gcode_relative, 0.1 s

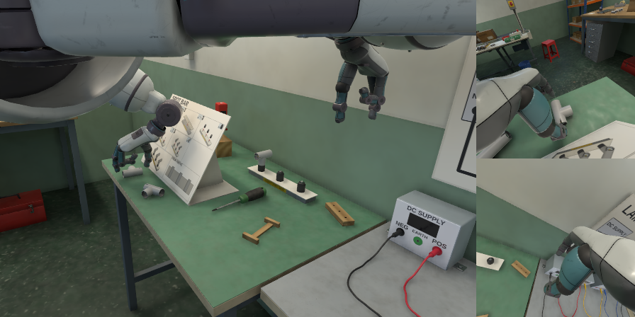R 651 -373 334, 0 0 -100, 82 -58 0, 52, tips 21 9 153, 22 107 155, 9 54 93. L 592 350 45, 15 29 -95, 88 -47 -1, 55, tips 21 -6 153, 21 -109 155, 8 -55 93. Base. Camera -121 -499 496, 81 46 -37, 51 -86 4

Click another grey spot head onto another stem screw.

T1 G91 G1 X0.0 Y0.0 Z0.0 A0.0 B0.0 C0.0 S52.2
T2 G91 G1 X0.1 Y0.0 Z-3.5 A0.0 B0.0 C0.0 S55.2
